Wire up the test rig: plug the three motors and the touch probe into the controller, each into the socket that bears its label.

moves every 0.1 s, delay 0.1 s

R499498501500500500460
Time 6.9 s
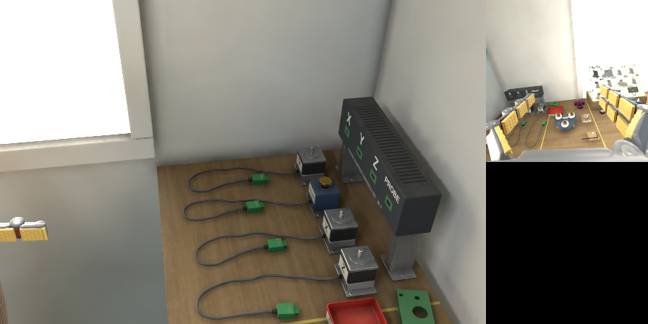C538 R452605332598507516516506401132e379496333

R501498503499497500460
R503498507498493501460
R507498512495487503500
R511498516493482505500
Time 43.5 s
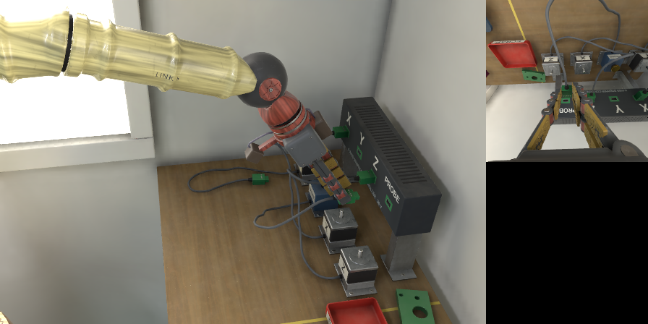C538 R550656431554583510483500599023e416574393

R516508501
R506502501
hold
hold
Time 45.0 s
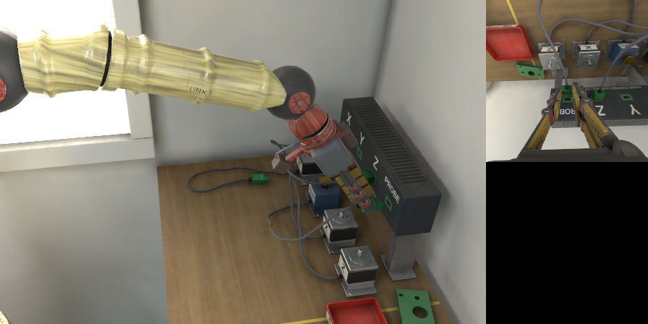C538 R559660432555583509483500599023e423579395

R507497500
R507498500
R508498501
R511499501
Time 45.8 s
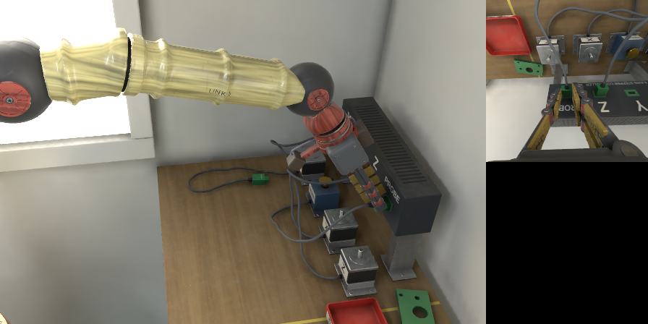C538 R564660433553584509483500599023e429583396

R511500501500500496500
hold
hold
R507499500
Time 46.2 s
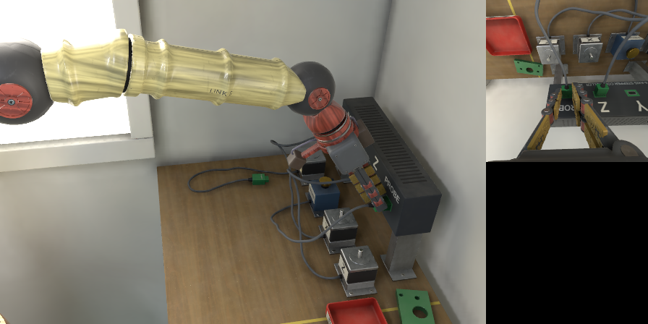C538 R564660433553584509483501599023e430583397

R504499500
R500498499
R497498498
hold
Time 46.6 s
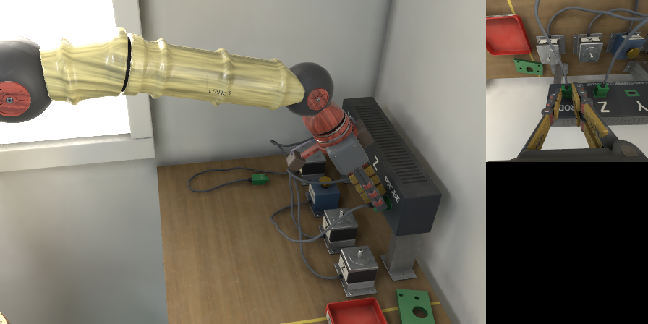C538 R564660433554584509483501599023e427581396

hold
hold
R498497499500499500510
R498497499500499500509
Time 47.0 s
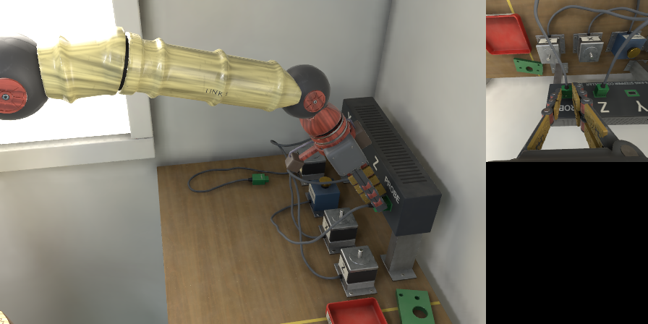C538 R564660433555583509483501599023e426581396

hold
hold
R498498499
hold
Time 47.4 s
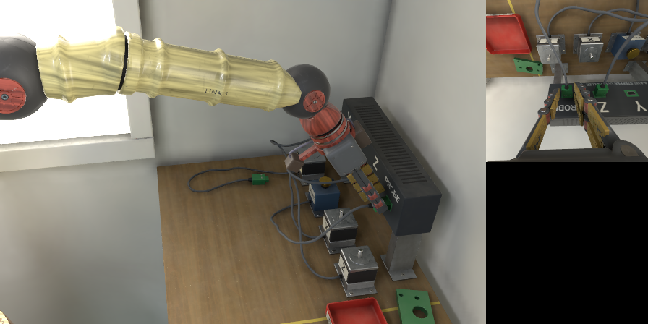C538 R563659433555583509482501598032e426581396

hold
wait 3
R498497499
hold
hold
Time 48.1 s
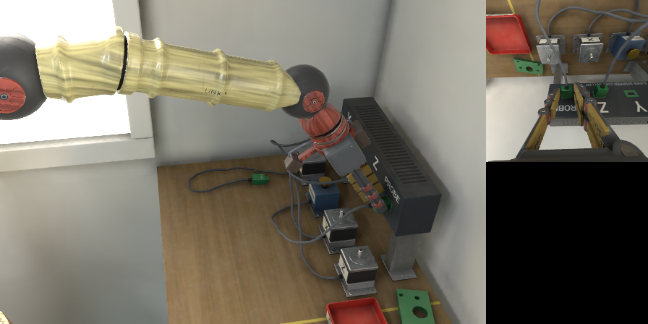C538 R563660433555583509482501598032e426581396

hold
R494493498500500500512
R488487498
R476479501
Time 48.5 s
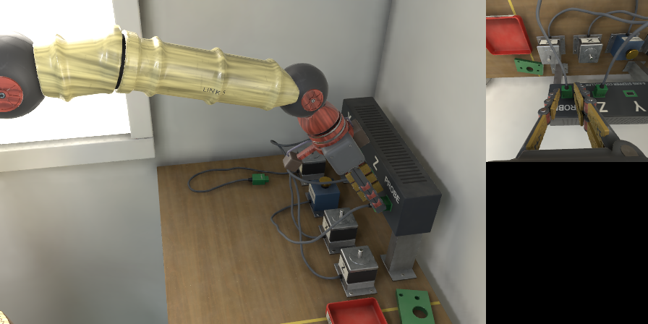C538 R561657433555583509482501598032e424579395

R466477506
R459480519500501500500
R458489530500502500500
R459497538500503500500
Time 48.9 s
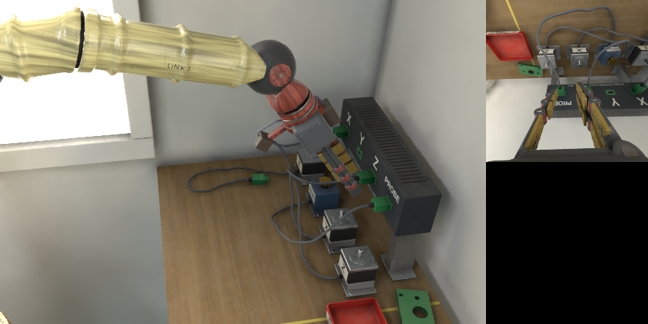C538 R546650440556582509484501599044e411572396

R461499539
R460500539500502500500
R460499539
R460498540501502500500
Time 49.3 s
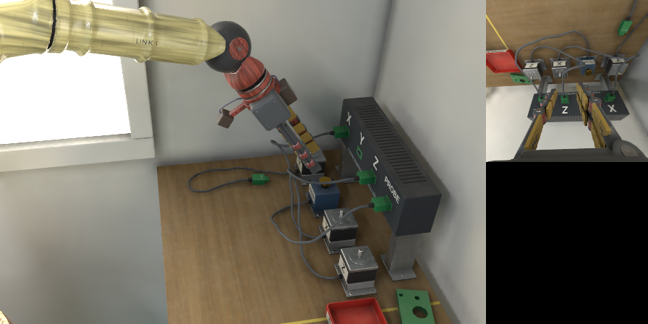C538 R530651457557582507487501599044e402569400

R460499539
R460499539500502500500
R461500539
R462503540500502500500
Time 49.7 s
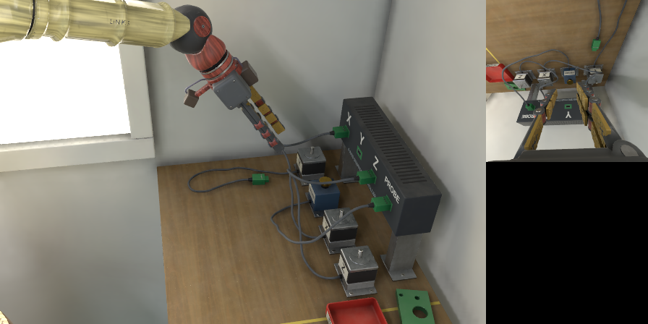C538 R514651473557582505490501599044e396569404

R464510540501502500500
R471522537501502500500
R479533533
R491543524500501501500
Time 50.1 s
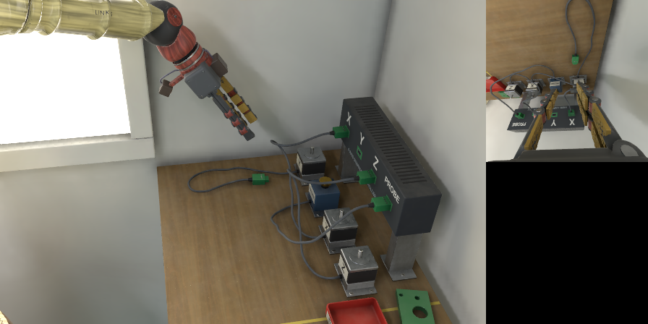C538 R503658488557582504493501600044e394570410

R501549516
R509549507501501500500
R511543503
R509531500
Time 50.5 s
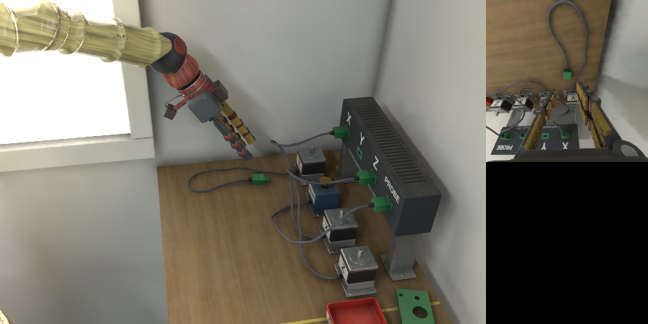C538 R505680494557582503494500600044e402579420

R506519499
R502507499
Re507501507
R499498499
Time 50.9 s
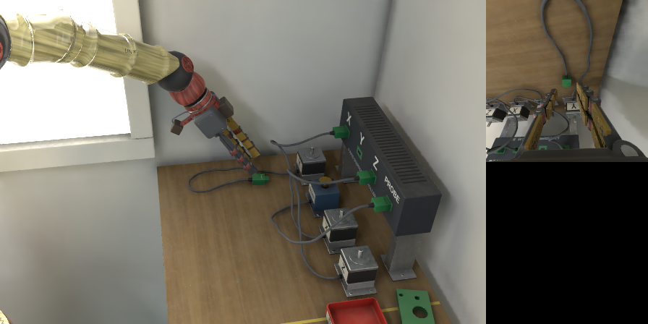C538 R507686495557582503494500600044e404581422

R500498499500501500500
hold
R499498499
R499499499500500500487
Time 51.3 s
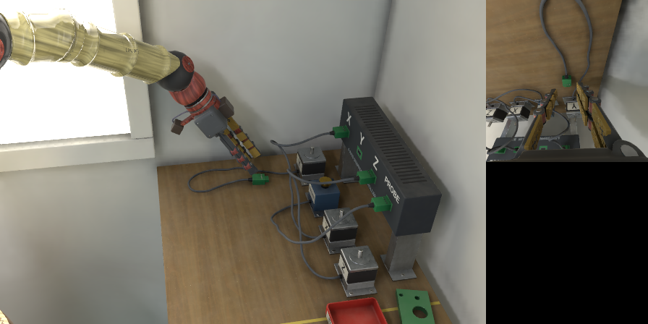C538 R507686495557582503495500600044e404581423

R500504499
R501510499
R502516499
R502517499
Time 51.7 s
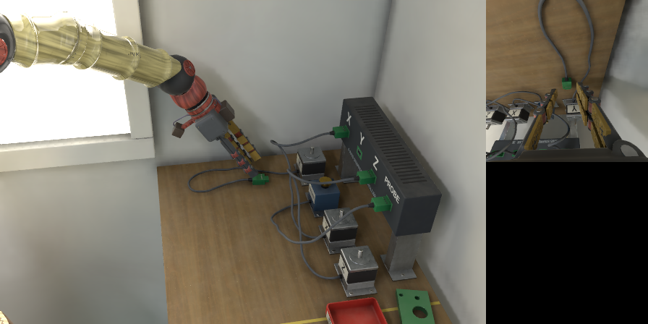C538 R508690495557582503495500600038e406583424

R502515499
R502510499
R500504500
R499500499
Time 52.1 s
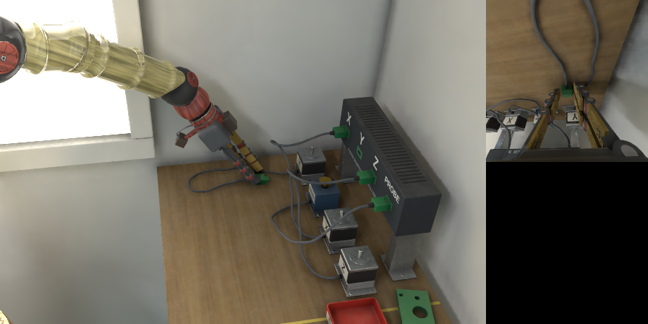C538 R509695495557582503495500600031e407585425

hold
R499499499500500500485
hold
hold
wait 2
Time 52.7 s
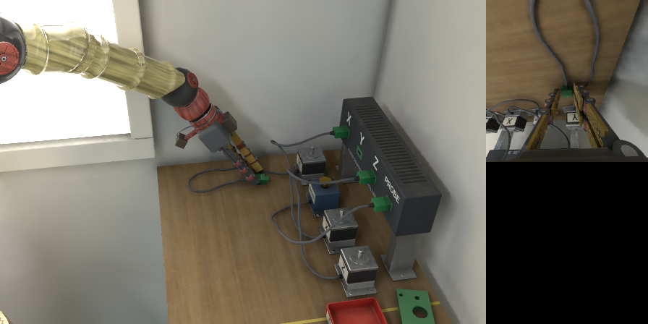C538 R509695495557582503495500600026e408586425

hold
hold
hold
hold
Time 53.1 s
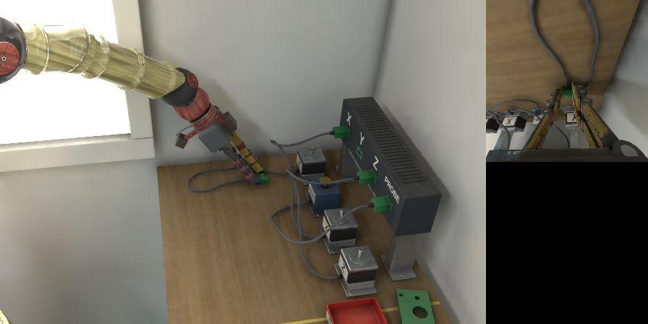C538 R509695495557582503495500600023e408586425

R499498498500500499490
hold
hold
hold
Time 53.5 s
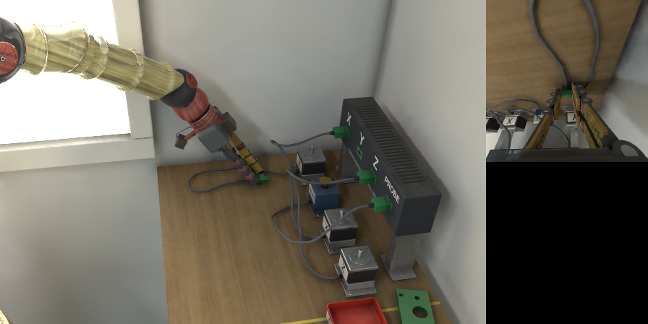C538 R509695495558582503495500600023e407585425

hold
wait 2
R498492499
R496485499
R487473497
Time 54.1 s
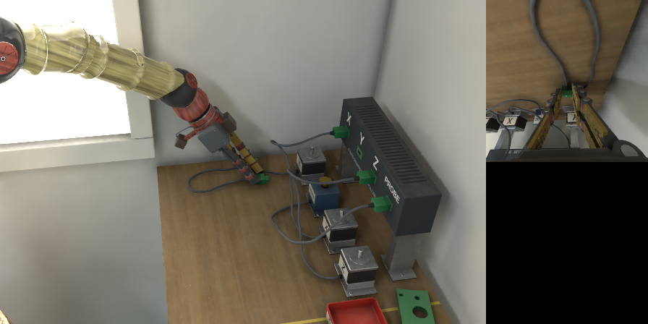C538 R508694495558582503495500600023e406584425

R479465495500499500500
R478455493500498501500
R484449491500498501500
R493446491500498501500
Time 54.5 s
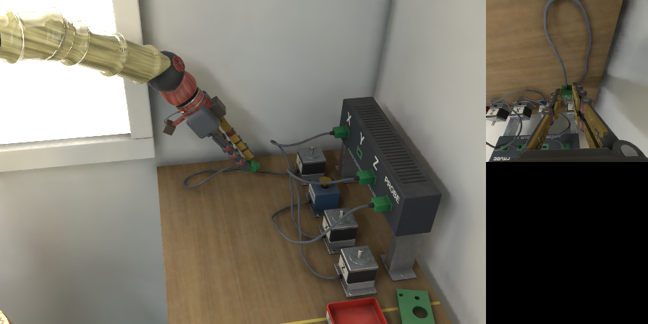C538 R502682493558582504494500600023e400578419

R498446490500498501500
R505446488500498500500
R511449485500498500500
R524460480500498500500
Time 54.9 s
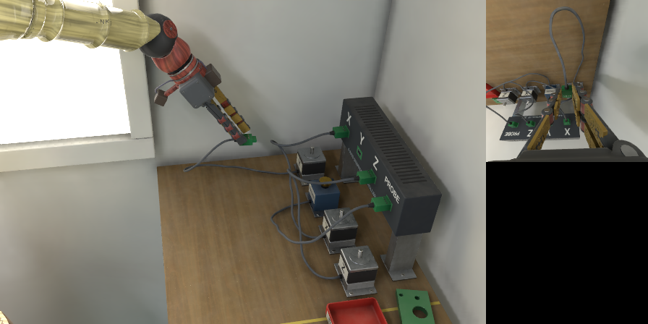C538 R501658488557582506490500599023e394569409

R535472477500497500500
R544488475500497500500
R547498475
R548504476500498499500
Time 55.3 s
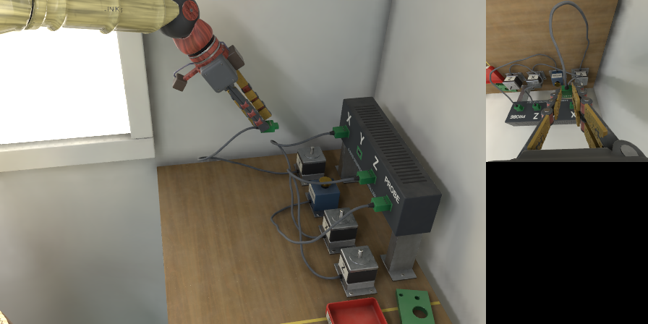C538 R516649479556583508486500599023e401570407

R547505478500498499500
R543508482500498499500
R540510488
R536512494
